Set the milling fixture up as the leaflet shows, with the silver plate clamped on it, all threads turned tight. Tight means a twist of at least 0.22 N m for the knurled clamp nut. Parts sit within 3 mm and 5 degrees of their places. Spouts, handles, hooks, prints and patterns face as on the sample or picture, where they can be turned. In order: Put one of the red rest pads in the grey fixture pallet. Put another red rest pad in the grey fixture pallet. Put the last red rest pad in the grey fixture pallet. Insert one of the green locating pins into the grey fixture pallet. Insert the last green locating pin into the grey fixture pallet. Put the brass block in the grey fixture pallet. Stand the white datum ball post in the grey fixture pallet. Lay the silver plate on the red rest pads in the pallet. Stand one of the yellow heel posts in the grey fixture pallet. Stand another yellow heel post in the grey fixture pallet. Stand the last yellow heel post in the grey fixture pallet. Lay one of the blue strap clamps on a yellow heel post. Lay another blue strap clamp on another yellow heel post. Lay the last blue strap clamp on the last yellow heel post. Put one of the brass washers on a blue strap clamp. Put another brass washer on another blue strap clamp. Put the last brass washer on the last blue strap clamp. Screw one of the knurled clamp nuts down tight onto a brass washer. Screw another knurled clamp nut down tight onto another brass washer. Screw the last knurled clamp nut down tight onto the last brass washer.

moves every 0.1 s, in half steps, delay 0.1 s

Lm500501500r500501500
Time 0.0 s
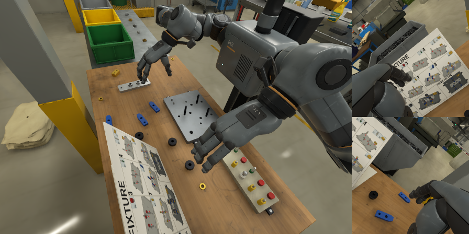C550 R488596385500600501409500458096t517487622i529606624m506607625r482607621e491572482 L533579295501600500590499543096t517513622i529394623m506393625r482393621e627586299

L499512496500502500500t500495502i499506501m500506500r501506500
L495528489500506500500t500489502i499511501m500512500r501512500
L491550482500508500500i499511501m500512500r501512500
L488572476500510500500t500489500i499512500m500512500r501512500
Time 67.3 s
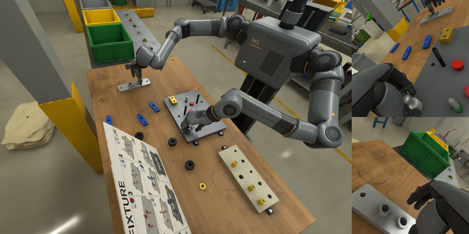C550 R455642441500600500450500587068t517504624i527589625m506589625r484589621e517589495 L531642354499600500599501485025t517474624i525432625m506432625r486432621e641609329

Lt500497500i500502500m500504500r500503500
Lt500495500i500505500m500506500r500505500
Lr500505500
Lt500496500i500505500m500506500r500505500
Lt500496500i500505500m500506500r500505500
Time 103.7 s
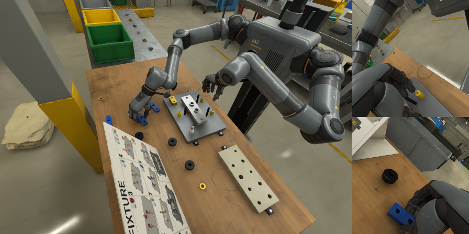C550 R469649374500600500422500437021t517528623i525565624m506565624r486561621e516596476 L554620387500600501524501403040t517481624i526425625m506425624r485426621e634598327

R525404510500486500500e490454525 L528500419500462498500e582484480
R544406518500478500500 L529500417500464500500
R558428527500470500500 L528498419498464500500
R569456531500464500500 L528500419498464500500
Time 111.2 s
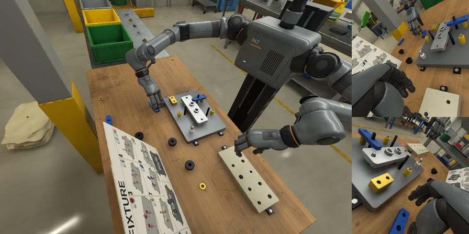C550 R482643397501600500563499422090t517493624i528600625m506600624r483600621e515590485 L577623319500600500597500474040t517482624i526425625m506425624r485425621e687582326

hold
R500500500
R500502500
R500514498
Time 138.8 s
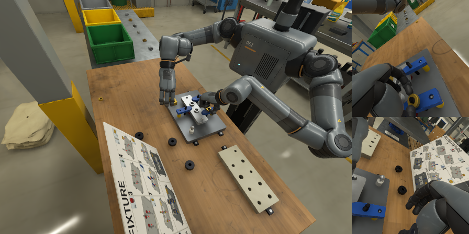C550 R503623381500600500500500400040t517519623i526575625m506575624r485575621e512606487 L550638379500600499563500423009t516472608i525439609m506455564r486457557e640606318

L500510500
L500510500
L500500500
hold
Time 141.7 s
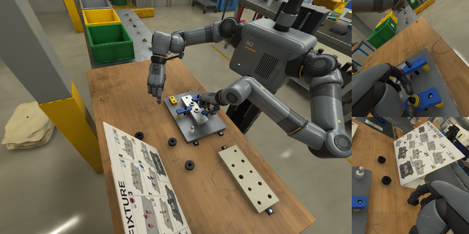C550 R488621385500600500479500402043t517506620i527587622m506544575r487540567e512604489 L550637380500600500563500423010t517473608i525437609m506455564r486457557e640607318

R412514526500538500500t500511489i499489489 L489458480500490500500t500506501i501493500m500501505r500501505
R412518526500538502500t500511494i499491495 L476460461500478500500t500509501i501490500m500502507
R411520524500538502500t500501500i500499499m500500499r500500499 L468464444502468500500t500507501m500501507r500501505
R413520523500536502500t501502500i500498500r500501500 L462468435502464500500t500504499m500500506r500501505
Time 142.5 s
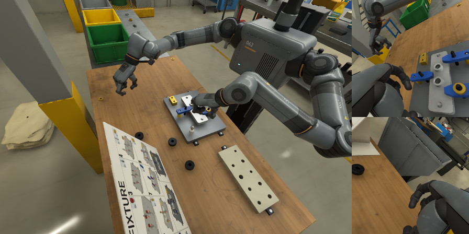C550 R449628396500600501429501429018t518522607i526569608m506544574r487540565e512604488 L537623359501600501588500453024t517482607i526426609m506456574r487459566e638600316

R413528523500538502500t499499500i500503501m500500501r500500502 L462488435499464502500
R413530523500538500500 L465494441500466500500
R413530523499536502500i500502501m500500501r500500501 L473502455500474500500
R413534523500536502500 L480508470498482500500
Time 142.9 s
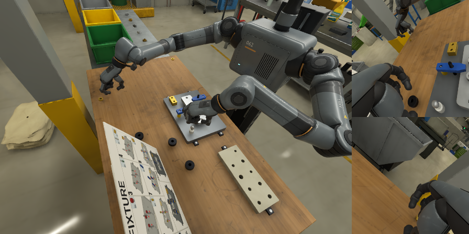C550 R430634401501600500412501452019t517522607i526571609m506544574r487540567e510604480 L529621346500600500597500477024t517482607i526426609m506456575r487460566e636598316

R415538523500536502500 L490508484
R422540519500534502500
R444538514500526502500
R465532509501516504500
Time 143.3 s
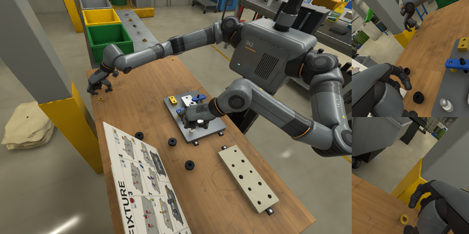C550 R413643406501600500403501476019t517522607i526571609m506544575r487540567e508602467 L527623343500600500598500482024t517482607i526426609m506456575r487460566e635599316

R484520504
hold
hold
R500498500500500500500
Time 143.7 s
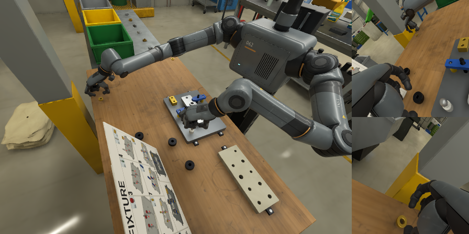C550 R409646407500600501402500481019t517522607i526571609m506544575r487540567e509602462 L527623343500600500598500482024t517482607i526426609m506456575r487460566e635599316

hold
R500500498
hold
hold
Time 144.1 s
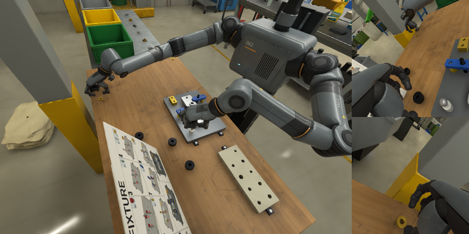C550 R409646407500600501402500481019t517522607i526571609m506544575r487540567e509602462 L527623343500600500598500482024t517482607i526426609m506456575r487460566e635599316

R497518503
R493536504t500502500i500497500
R495546503t500504500i499495500
R496542501
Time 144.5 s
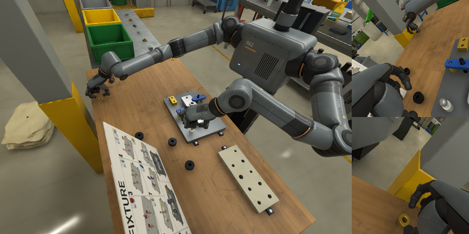C550 R408651408500600501402500481018t517523607i526570609m506544575r487540567e509602460 L527623343500600500598500482024t517482607i526426609m506456575r487460566e635599316

R498526500t500503500i499495500
R500506500498500500500t500502500i499495500
Rt500502500
Rt500502500i500500501
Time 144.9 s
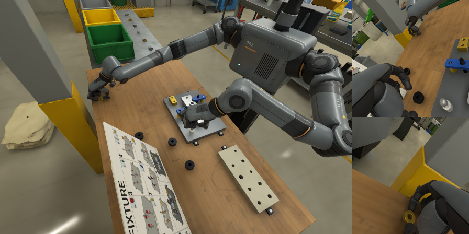C550 R408656408500600500402500481011t517526607i525564609m506544575r487540567e510603458 L527623343500600500598500482024t517482607i526426609m506456575r487460566e635599316

Rt501500500i500499499 L500500500
Rt501502499i500497498m500500498r500500498
Rt501504498i500494497m500500497r500500497
hold
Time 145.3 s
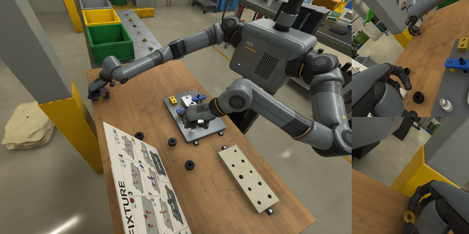C550 R408656408500600500402500481010t518527607i525563608m506544574r487540566e510604459 L528623343500600500598500482024t517482607i526426609m506456575r487460566e635599316

Rt500504499i499495499m500500497r500500497
Rt500501500i500497500m500500497r500500497
R500492500m500500497
R502478500m500500497r500500497
R506450499500498500500m500500497r500501498
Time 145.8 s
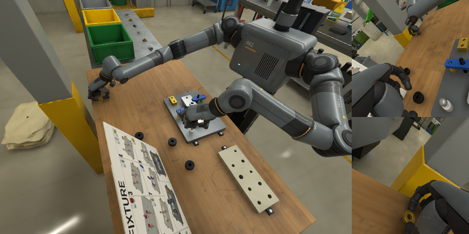C550 R408655408500600500402500481009t517528607i525563609m506544570r487540562e510604459 L528623343500600500598500482024t517482607i526426609m506456575r487460566e635599316

R514426497500494500500e490482535
R534410494500488500500
R557414488500480500500
R578432483500472500500t501502499i500496498r500501500
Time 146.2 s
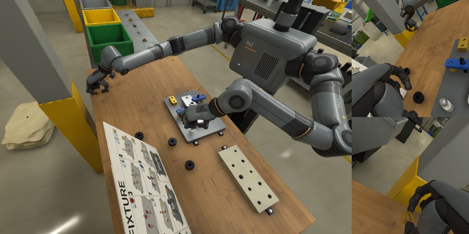C550 R412641407500600500403500476009t517528607i525562609m506544567r487541560e508601466 L527623343500600500598500482024t517482607i526426609m506456575r487460566e635599316

R594454479500466498500m500500499r500501499
R602476477500462498500t501503499i500495498m500501498r500501498
R603488477500460498500t500504498
R605496476501460498500t500505498m500501498r500501498e514506550
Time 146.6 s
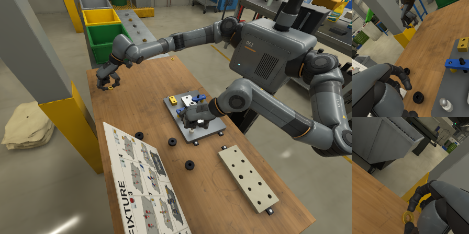C550 R431630402499600500411499454009t517528608i525562609m506544566r487542559e510603481 L527623343500600500598500482024t517482607i526426609m506456575r487460566e635599316

R605498474501460498500i500494497
R605500474500460498500t501506498i499493497
R605500474500460498500
R605500474500460498500
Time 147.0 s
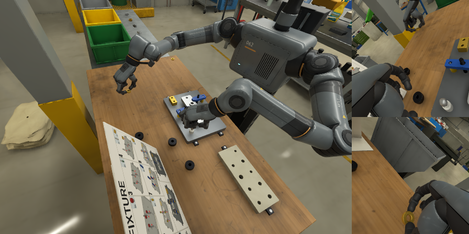C550 R453630397499600500429500430009t516528608i525562609m506545564r486543557e513605490 L527623343500600500598500482024t517482607i526426609m506456575r487460566e635598316

R605500474500462498500
R603500477500462498500
R603500475500460498500
R605500474500460498500
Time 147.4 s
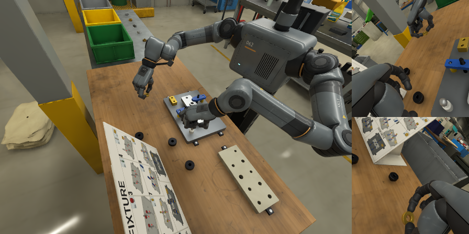C550 R476630392499600500452500413009t516528608i525562609m506545564r486543557e515607495 L527623343500600500598500482024t517482607i526426609m506456575r487460566e635598316

R605500474500462498500
R605502474500460498500
R603504475500460498500
R601506475500462500500
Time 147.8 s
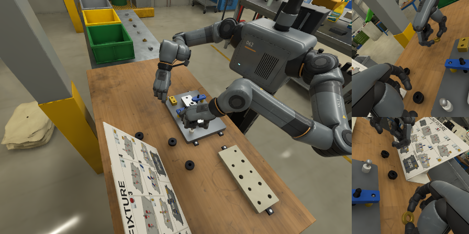C550 R499630386499600500479500402009t516528608i525562609m506545564r486543557e516608495 L527623343500600500598500482024t517482607i526426609m506456575r487460566e635598316

R595508477500466500500
R574510482500474498500
R551510488500480498500
R525508494
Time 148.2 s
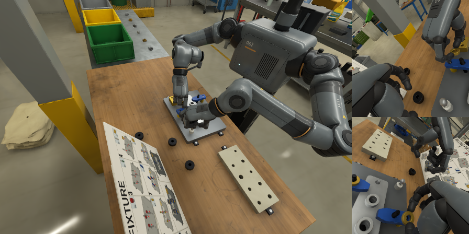C550 R518632382499600500504500400009t516528608i525562609m506545564r486543557e516611491 L528623343500600500598500482024t517482607i526426609m506456575r487460566e635598316

hold
hold
hold
R500500500
R500502498
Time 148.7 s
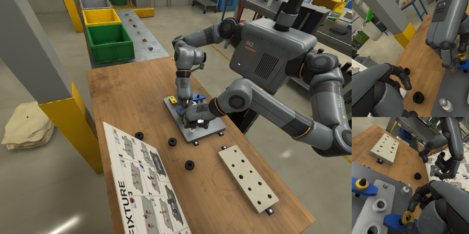C550 R522633381500600500509500400009t516528608i525562609m506545564r486543557e516611490 L527623343500600500598500482024t517482607i526426609m506456575r487460566e635598316

R499506496
R500508498t502507497
R500510500
R500512500
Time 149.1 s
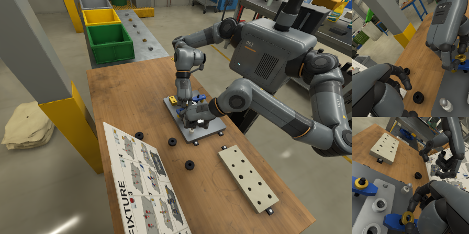C550 R521634381500600500509500400009t516528608i525561609m506545564r486543557e516612490 L527623343500600500598500482024t517482607i526426609m506456575r487460566e635598316

R500512498
R500510500
R500500500
hold
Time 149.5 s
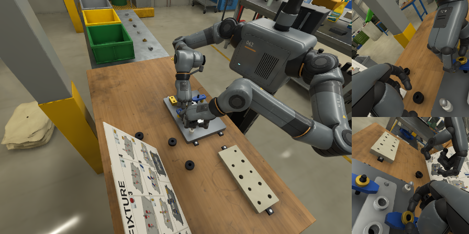C550 R521636381500600500508500400009t516528608i525562609m506545564r486543557e517613490 L527623343500600500598500482024t517482607i526426609m506456575r487460566e635598316

hold
hold
hold
hold
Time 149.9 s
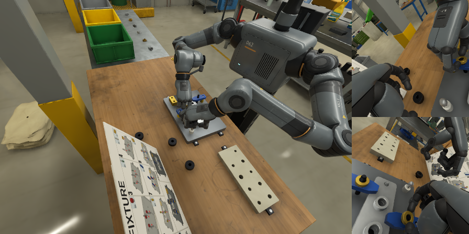C550 R521636381500600500508500400009t516528608i525561609m506545564r486543557e517613490 L527623343500600500598500482024t517482607i526426609m506456575r487460566e635598316

Rt502506497
R500502500t502509496i499492496
R500506500t502508496
R502510500
R502512500t503508496
R500512500
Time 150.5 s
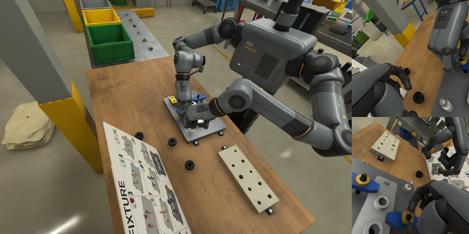C550 R521637381500600500508500400009t516528608i525561609m506545564r486543557e517613490 L528623343500600500598500482024t517482607i526426609m506456575r487460566e635598316

R500512500t503509496
R502514500t503510496i499490496
R502518500t503511495i499489494
R500520498t503513495i499487493
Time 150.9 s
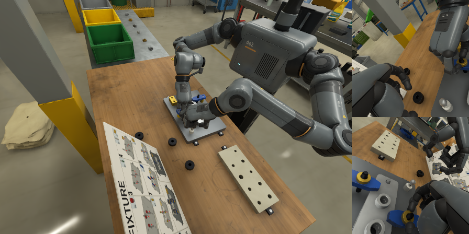C550 R521638381500600500508500400009t517528607i525562610m506545564r486543557e517613491 L528622343500600499598500482024t517482607i526426609m506456575r487460566e635598316

R500518500t503515494i499485492
R500500498t504517493i499484492
hold
hold
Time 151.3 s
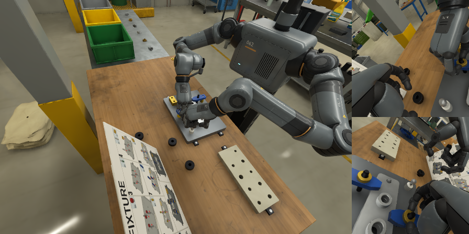C550 R521639381500600500509500400008t516529607i525561608m506545564r486543557e518614491 L528622343500600499598500482024t517482607i526426609m506456575r487460566e635599316

hold
hold
hold
hold
